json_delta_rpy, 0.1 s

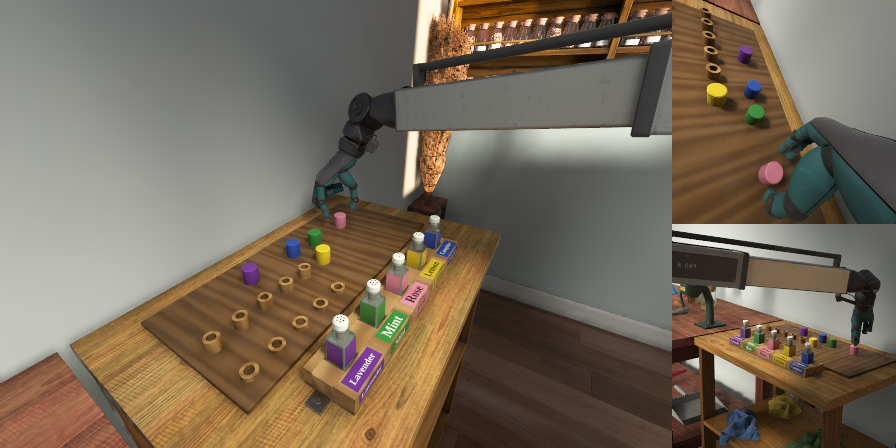R 856 -157 58, -17 -10 -98, 79 58 -19, 50, tips 15 14 122, 23 81 123, 6 79 123, -8 31 77, -18 32 70. Camera 498 428 367, 47 -75 -46, -85 -52 -2

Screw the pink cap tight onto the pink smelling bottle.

{"arm": {"grip": 0.52, "thumb": {"thumb_x": 0.1, "thumb_y": 3.0, "thumb_z": -0.2}, "middle": {"middle_x": 0.0, "middle_y": -0.9, "middle_z": 0.1}, "little": {"little_x": 0.1, "little_y": -0.1, "little_z": -1.0}}}
